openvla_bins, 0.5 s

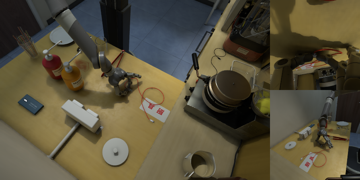R -42 -7 1032, 52 54 66, 47 -83 30, 8, tips 0 -18 157, 30 106 171, 0 14 160, -30 102 173. Camera 902, 6 -50 -87

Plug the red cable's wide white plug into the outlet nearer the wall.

127 121 114 126 134 144 0 128 127 129 128 127 128 128 131 130 128 124 130
